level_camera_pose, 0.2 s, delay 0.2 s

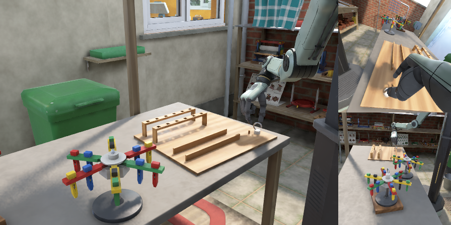R 371 500 1262, 8 97 -24, -93 -1 -36, 20, tips 19 29 149, 20 84 150, 8 52 90, -13 48 79. Base. Camera 582, -1 34 94, 100 2 0
R593625566508597476407499464020t500500500i500500500m500500500r500500500 B500500500

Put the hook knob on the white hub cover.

R596631567510596474408500462020m500500499r500500499
